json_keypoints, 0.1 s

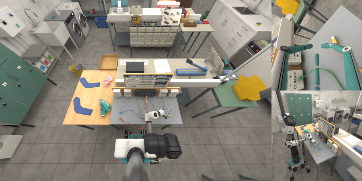R 368 -408 941, 32 -79 -52, -17 49 -85, 31, tips 0 -22 200, 19 11 200, -19 11 200. Base. Head 0 60. Camera 38 -6 2019, 50 0 -87, 0 -100 0
{"arm": {"points": [329.8, -313.1, 1003.4, 372.2, -420.7, 962.5, 363.8, -395.5, 919.2], "thumb": [0.0, -21.6, 199.6], "index": [19.0, 11.1, 199.8], "middle": [-18.8, 11.1, 199.6]}, "base": [0.0, 0.0, 0.000], "head": [-0.002, 1.051]}

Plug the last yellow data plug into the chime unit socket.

{"arm": {"points": [328.7, -315.2, 986.9, 347.7, -428.4, 943.8, 343.9, -401.5, 901.2], "thumb": [0.0, -21.4, 199.6], "index": [19.0, 10.9, 199.9], "middle": [-19.1, 11.2, 199.7]}, "base": [0.0, 0.1, 0.000]}
